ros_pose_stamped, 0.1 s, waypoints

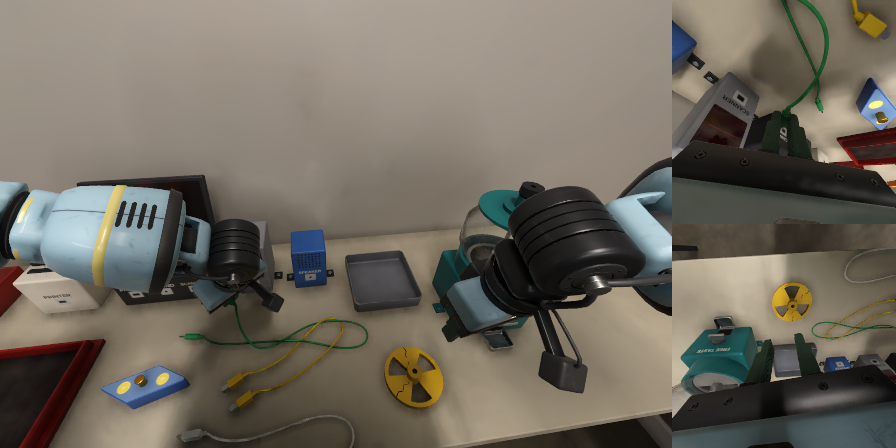R 345 -210 200, 21 5 -98, -20 98 0, 30. L 511 169 103, 32 31 -89, -69 72 0, 11. Base. Camera 152 -9 558, 78 -8 -62, -10 -99 0
right_pose: {position: {x: 0.3452, y: -0.2105, z: 0.1999}, orientation: {x: -0.099, y: 0.989, z: 0.012, w: 0.106}}
right_gripper: {position: 0.0301}
left_pose: {position: {x: 0.5110, y: 0.1688, z: 0.1030}, orientation: {x: -0.362, y: 0.903, z: 0.087, w: 0.214}}
left_gripper: {position: 0.0107}
base: {forward: 0.0000, left: 0.0000, turn_left: 0.000}

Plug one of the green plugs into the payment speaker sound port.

right_pose: {position: {x: 0.3446, y: -0.2104, z: 0.2006}, orientation: {x: -0.099, y: 0.989, z: 0.013, w: 0.106}}
left_pose: {position: {x: 0.5142, y: 0.1504, z: 0.1020}, orientation: {x: -0.306, y: 0.924, z: 0.071, w: 0.217}}
left_gripper: {position: 0.0000}
base: {forward: 0.0003, left: -0.0005, turn_left: 0.000}
